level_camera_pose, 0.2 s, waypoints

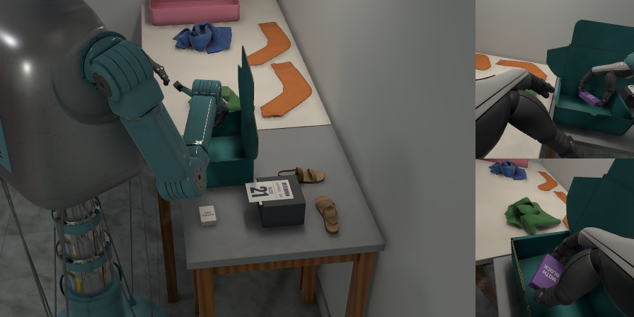R -89 1001 1481, -34 92 18, 63 8 78, 55, tips 15 10 125, 21 80 125, 4 81 125. L -259 920 1563, 42 67 -61, -82 0 -57, 96, tips 15 12 123, 21 -106 124, 4 -106 125. Base. Camera 1119, 0 60 80, 100 0 0
R478750620466592518563508578055t500500500i500500500m500500500 L435730641542567439418500443096t500500500i500500500m500500500 B500500500

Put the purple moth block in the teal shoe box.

R478759626467592519564507577042t501512499i500493499m500497500 B500500501
